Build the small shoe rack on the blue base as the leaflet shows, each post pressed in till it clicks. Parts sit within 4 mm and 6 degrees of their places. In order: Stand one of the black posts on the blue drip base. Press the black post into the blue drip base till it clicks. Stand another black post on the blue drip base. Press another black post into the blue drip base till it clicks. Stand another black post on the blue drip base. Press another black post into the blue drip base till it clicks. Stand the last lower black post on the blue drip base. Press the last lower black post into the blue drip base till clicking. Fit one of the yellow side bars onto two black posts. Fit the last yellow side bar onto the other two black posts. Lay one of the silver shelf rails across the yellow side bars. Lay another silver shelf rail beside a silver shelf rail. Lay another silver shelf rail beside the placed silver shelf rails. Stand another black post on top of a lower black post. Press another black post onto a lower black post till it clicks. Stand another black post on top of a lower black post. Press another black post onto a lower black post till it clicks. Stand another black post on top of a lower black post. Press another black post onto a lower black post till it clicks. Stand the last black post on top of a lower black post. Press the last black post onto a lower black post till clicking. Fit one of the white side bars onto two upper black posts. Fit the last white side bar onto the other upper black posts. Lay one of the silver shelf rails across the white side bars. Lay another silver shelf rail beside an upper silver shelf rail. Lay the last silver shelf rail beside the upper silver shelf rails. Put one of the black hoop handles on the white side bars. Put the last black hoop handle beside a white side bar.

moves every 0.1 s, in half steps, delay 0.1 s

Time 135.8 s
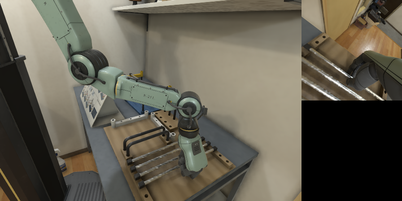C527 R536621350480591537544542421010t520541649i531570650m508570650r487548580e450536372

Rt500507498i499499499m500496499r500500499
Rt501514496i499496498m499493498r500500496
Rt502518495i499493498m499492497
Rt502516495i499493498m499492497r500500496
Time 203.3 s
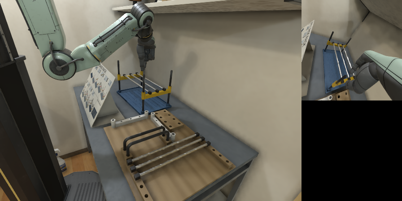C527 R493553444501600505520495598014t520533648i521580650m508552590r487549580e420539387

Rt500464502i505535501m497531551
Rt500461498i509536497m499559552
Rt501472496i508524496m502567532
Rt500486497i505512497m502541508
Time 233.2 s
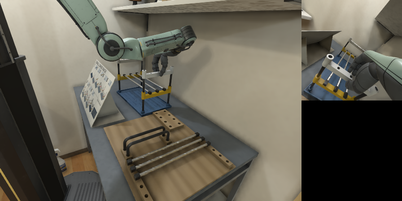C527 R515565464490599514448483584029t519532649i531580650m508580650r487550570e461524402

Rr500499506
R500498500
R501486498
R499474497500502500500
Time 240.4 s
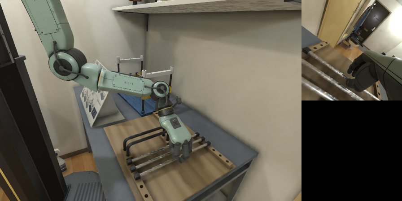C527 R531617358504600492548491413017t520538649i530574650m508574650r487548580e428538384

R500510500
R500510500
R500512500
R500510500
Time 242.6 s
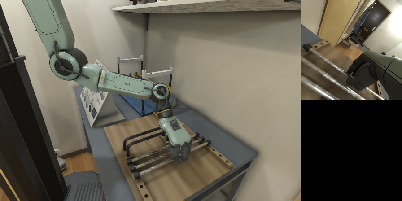C527 R531619358504600492548491413007t519543648i530568650m507569649r487548573e429537384

R500488500
R500486500r500501497
R500482500
R502474501
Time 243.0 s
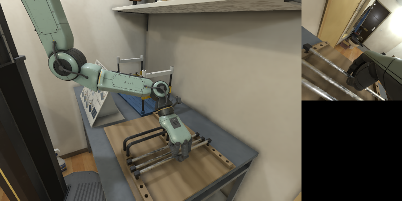C527 R531616358504600492548491413007t519543648i530568650m507569649r487549570e428538384

R500468500r500502499
R500466500
R500476500
R500490500
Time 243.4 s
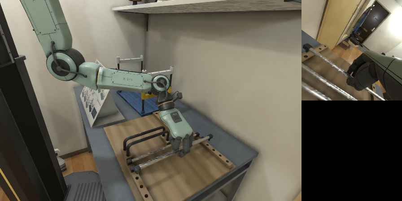C527 R532609358504600492548491413007t519543648i530568650m507569649r487551568e426538384

R500498500
hold
hold
R498482506501494498500
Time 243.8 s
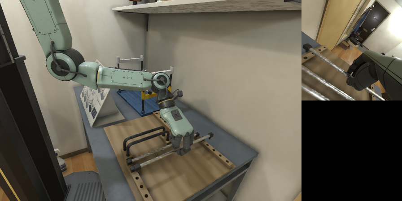C527 R532608358504600492548491413007t519543648i530568650m507569649r487551568e426538384

R494464513502488496500
R491446526503482497500
R487436545503478497500
R484428561502474496500
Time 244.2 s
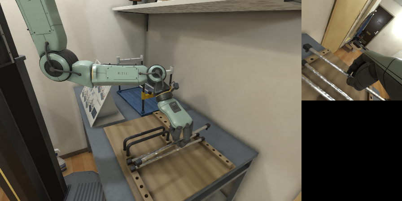C527 R530597364507600495558492419007t519543648i530568650m507569649r487551568e418539384

R482428571502472496500
R482430577503472499500
R482432582503474499500
R482436586501474498500
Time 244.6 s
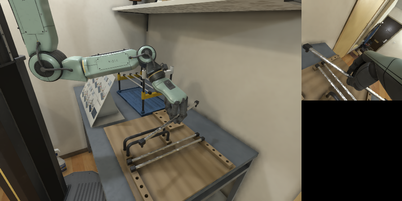C527 R526582381510599497573491433007t519543648i530568650m507569649r487551568e411539383

R481440588501472498500
R481442590503472499500
R481444590502472501500
R482448592500472500500
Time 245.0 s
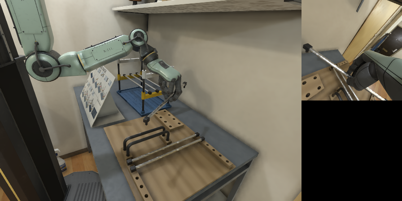C527 R522570398512599499584489447007t519543648i530568650m507569649r487551568e409539383

R483450595500470500500
R480452596502470501500
R479454598502472501500
R480458600500472500500
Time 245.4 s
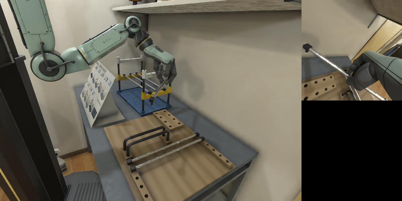C527 R517559419512599501594489467007t519543648i530568650m507569649r487551568e411539384

R480460600500472500500
R480464600500472500500
R479466602500472500500
R479470604499470502500
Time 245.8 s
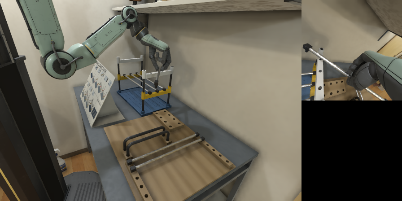C527 R513551441513599503598488487007t519543648i530568650m507569649r487551568e417539388

R479474604499470502500
R479480604500472500500
R478482606500472500500
R480488607500472500500
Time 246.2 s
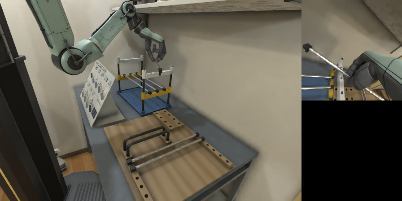C527 R508546463512599504599488509007t519543648i530568650m507569649r487551568e423537397

R480492607500472500500
R478500606500472500500
R480508605499472502500
R483518604499470502500
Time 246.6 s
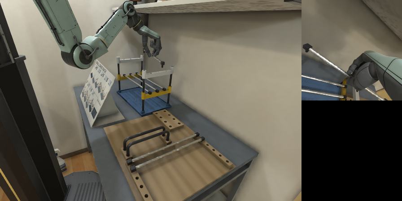C527 R503545490511599504594488533007t519543648i530568650m507569649r487551568e428534410

R485524598500470500500
R493532580500474500500
R500534559500478500500
R505530533503486499500t501516495i499491497m500494498r500500499
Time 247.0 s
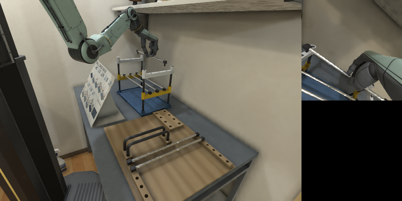C527 R500551506509599505586490549007t519543648i530568650m507569649r487551568e430531416

R508522512503492499500
R504514500
hold
R500500500
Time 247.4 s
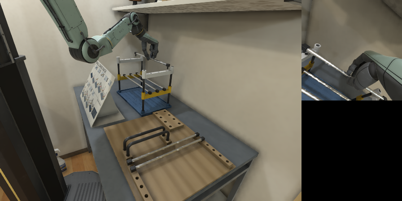C527 R501555509510599506584489554007t519543648i531568650m508570650r487551567e431531417

hold
hold
R500502500501504498500
R499506502500508496500
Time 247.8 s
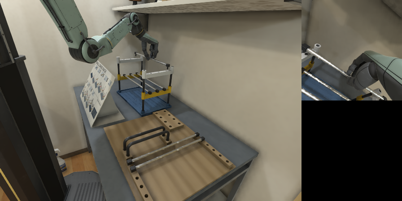C527 R501555509510599506584488553007t519543648i531568650m508570650r487551567e431531417

R499508502500508496500
R499506502500506496500
hold
hold
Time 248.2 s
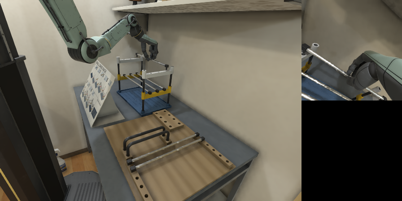C527 R501556510513599505586486549007t519543648i531568650m508570650r487551567e430531417

Rt503516495m500493497
hold
hold
R500502500
R499502497
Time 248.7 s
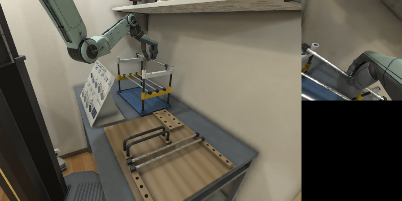C527 R501556510513599505586486549007t519543648i531568650m509570650r487551567e430531417

hold
hold
R500500500
hold
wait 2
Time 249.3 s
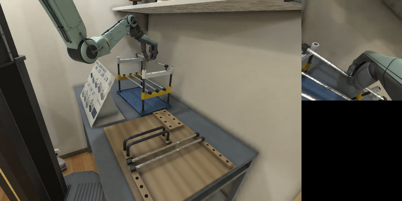C527 R501557509513599505586486549007t519543648i531568650m509570650r487551567e429532417

hold
R501502498
R500504500
R500506500
R500506500
R501508498
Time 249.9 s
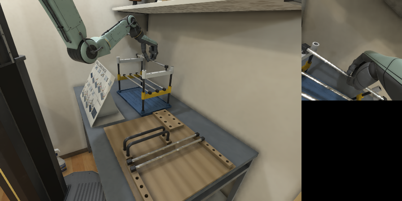C527 R501558509513599505586486549007t519543648i531568650m509570650r487551567e429532417

R500506500
R498504499
hold
Rt504516495m499492496
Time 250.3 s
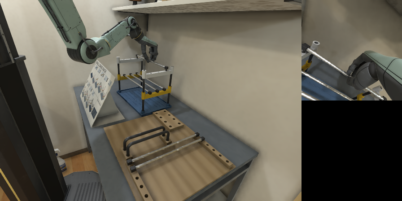C527 R501559509513599505586486549007t519543648i531568650m509570650r487551567e429532416

hold
hold
R500502500
R500506500
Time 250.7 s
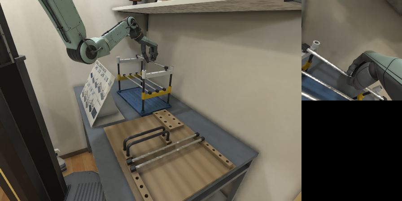C527 R501559509513599505586486549007t520543648i531568650m508569650r487551567e429532416

R500508500
R501508498
R501508498
R500506500t503512496i498493497m500494497
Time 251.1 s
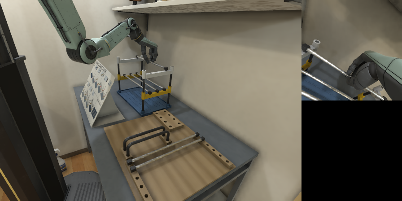C527 R501561509513599505586486549007t520543648i531568650m508569650r487551567e429532416

R500504500t501504499i499498499m500498499
Rt500499500i500501500m500501500
hold
Ri500501500m500501500
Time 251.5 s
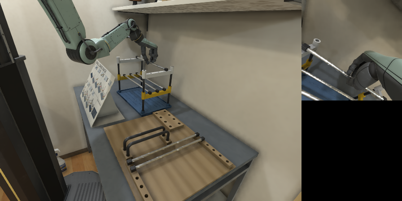C527 R501562509513599505586486549009t520542649i531569650m509570650r487551567e429532415

Rt500499500i500501500m500501500
Rt500497500i500503500m500503500
Rt500496500i500503500m500503500
Rt500498500i500504500r500499502
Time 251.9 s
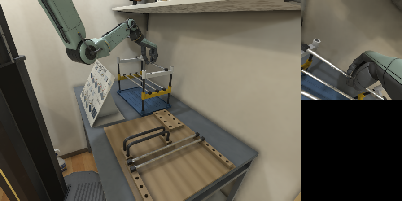C527 R501562509513599505586486549012t519540649i531571650m508572650r487551567e429532416

Rr500498506
Rr500497508
Rr500498508
Rr500499506
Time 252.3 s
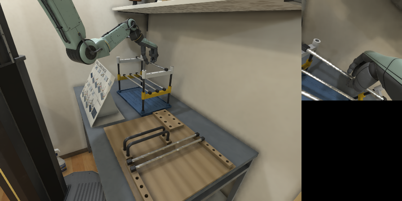C527 R501562509513599505586486549018t519538649i531574650m509574650r487549572e429532416

Rr500500504
Rr500500503
R500498500
R498486499
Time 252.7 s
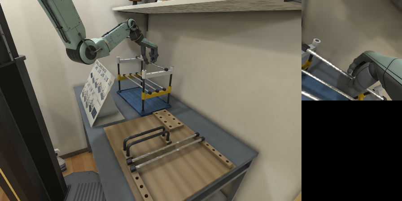C527 R501562509513599505586486549018t519538649i531575650m509574650r487548579e429532416

R498472499
R501464494499504502500
R504464482501510503500
R513470455503518503500
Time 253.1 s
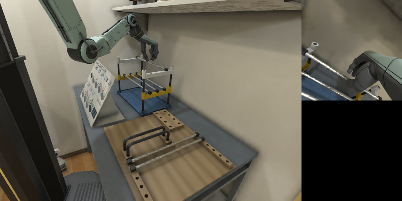C527 R501555508513599505587486547018t519538649i531575650m509574650r487548580e429532417

R520476430503524503500
R527486409503528503500
R530494397503528503500
R528502395503528503500
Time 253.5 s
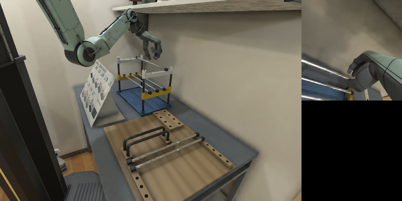C527 R506551492511599506595488530018t519538649i531575650m509574650r487548580e429533412

R527506394503528503500
R527512394500526504500
R526516396500526504500
R524518395501528503500
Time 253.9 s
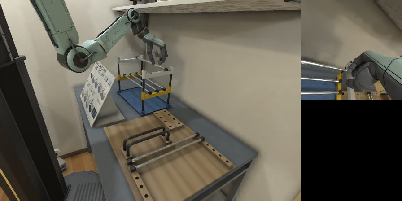C527 R512553469509599506599490510018t519538649i531575650m509574650r487548580e426536401

R521522396501528503500
R520524395500526504500
R519526397500526504500
R516532398500528504500
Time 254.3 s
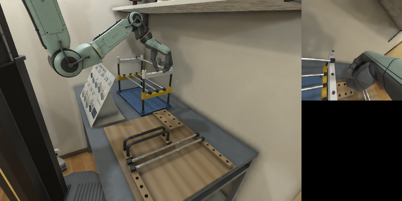C527 R517558443507600506599494487018t519538649i531575650m509574650r487548580e420538391

R516536398498528504500
R513538399499528502500
R512542403501528503500
R509546404500528504500
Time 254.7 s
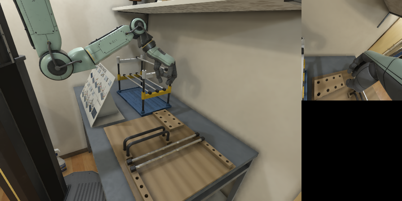C527 R519565423506600506595497469018t519538649i531575650m509574650r487548580e416539386

R509550404498528504500
R508556406498530504500
R507560409498530504500
R510562413498530504500
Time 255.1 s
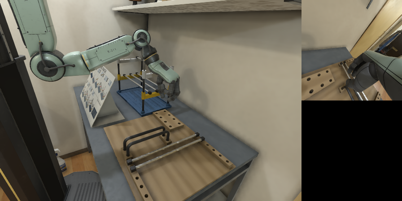C527 R521577402503600506586501449018t519538649i531575650m509574650r487548580e412539384

R509566414500530504500
R512568418500530504500
R514570419498530504500
R516572422498530506500
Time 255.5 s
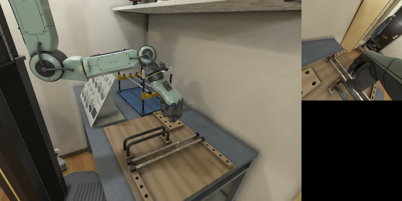C527 R523593381500600507570505429018t519538649i531575650m509574650r487548580e414539384

R517574427498530506500
R518570438498528504500
R514564452498526504500
R511548470497520503500
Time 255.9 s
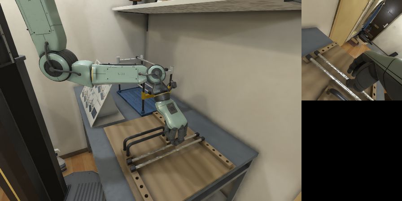C527 R526607369497600507555507417018t519538649i531575650m509574650r487548580e420539384

R507534488497512501500
R503518497497506501500
hold
R500500500500500500500
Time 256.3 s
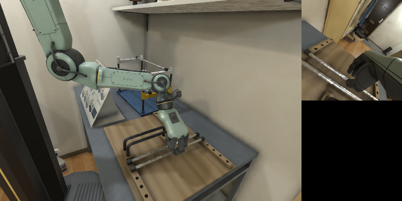C527 R527614366496600506548507412018t519538649i531575650m509574650r487548580e426538384

hold
hold
R500510500
R500518500
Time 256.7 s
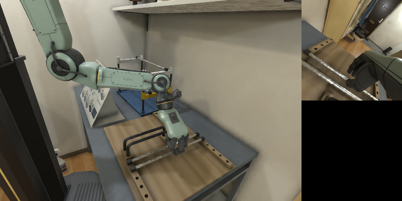C527 R527614366496600506548507412018t519538649i531575650m509574650r487548580e427538384

R500522500
R500522500
R500520500
R500518500
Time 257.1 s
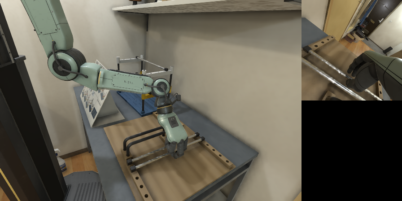C527 R527619366496600506548507412018t519538649i531575650m509574650r487548580e428538384

R500512500
R500504500
hold
hold
Rt500503500i500496500m500496500
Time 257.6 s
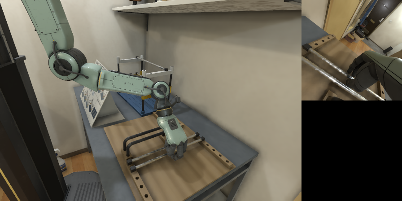C527 R527621366496600506548507412018t519538649i531575650m509574650r487548580e428538384

Rt500505500i500494500m500494500
hold
Rt500505500i500494500m500494500
Rt500501499i499498499m500498499
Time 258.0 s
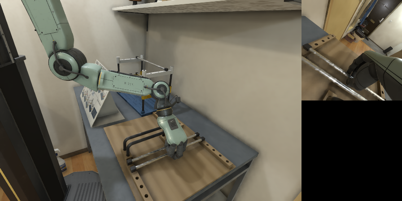C527 R527621366496600506548507412010t519541649i531570650m509570650r487548580e428538384

Rt501507498i499496499m499496498r500500499
Rt501514495i498495497m499495496r500500496
Rt502518494i499493497m499493496
R500496500r500500496
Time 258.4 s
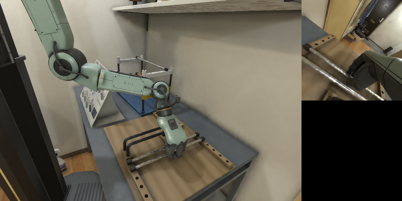C527 R527621366496600506548507412007t519542648i531568650m508568650r487548577e428538384

R500492500i499492498r500500497
R500490500m499492497r500500497
R500488500r500500497
R500488500i498492497r500501497
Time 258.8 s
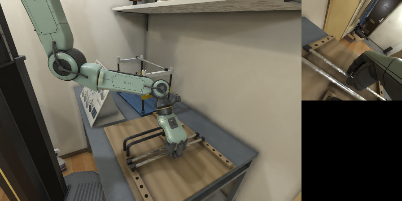C527 R527619366496600506548507412007t519543648i531568650m508568650r487548573e428538384

R500488500
R500488500r500501497
R500486500
R500482500
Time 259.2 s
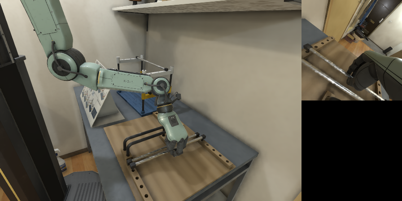C527 R527616366497600506548507412007t519542648i531568650m508568650r487549570e427538384

R500474500m500493497r500501498
R500470500
R500468500
R500474500t501516495r499502500
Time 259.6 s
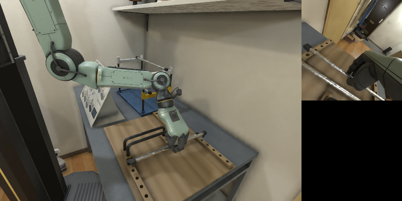C527 R527611366497600506548507412007t519542648i531568650m508568650r487550568e426538384

R500488500
hold
hold
hold
R501482503503494499500
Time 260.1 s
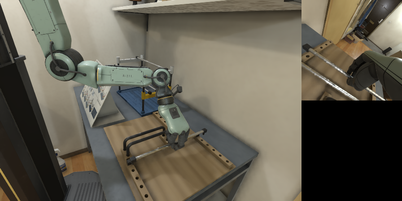C527 R527608366496600506548507412007t519542648i531568650m508568650r486552568e425538384

R501464507504488495500
R501446518505484493500
R502432529507482494500
R502420545508478497500
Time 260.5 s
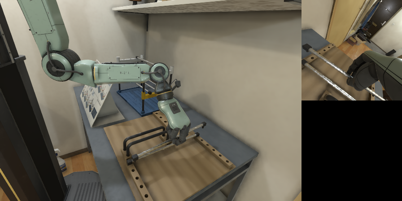C527 R528601368499600509555508417007t519542648i531568650m508568650r486552568e422538384

R500418555506476496500
R498420565506476496500
R493424571506476496500
R491430577505476498500
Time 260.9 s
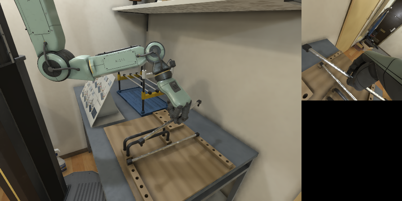C527 R528584379500599513568509428007t519542648i531568650m508568650r486552568e419539384

R487436579505476498500
R485440585503474497500
R483444589503474499500
R481448590503474499500
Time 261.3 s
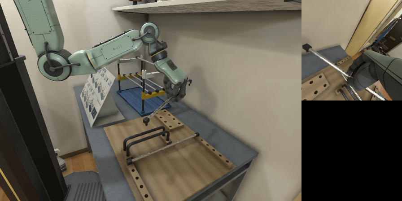C527 R524567399500599515582508444007t519542648i531568650m508568650r486552568e418539385

R480452592503474499500
R476458594502474501500
R474462595502474501500
R473466597500474500500
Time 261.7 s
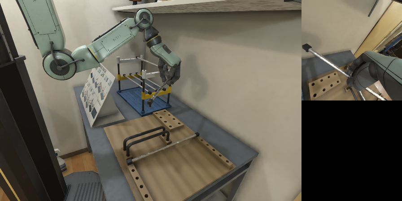C527 R519557419498599516592508461007t519542648i531568650m508568650r486552568e421538388

R473470597500474500500
R470474598500472500500
R468476599500472500500
R466480599497472501500
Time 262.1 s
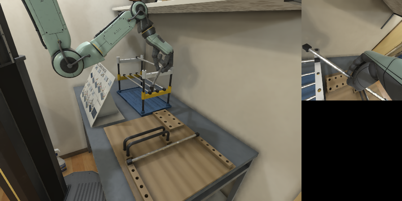C527 R514551438496599514597507478007t519542648i531568650m508568650r486552568e424538392

R466484599497472501500
R465488600497472501500
R465490600498472499500
R463494600498470499500
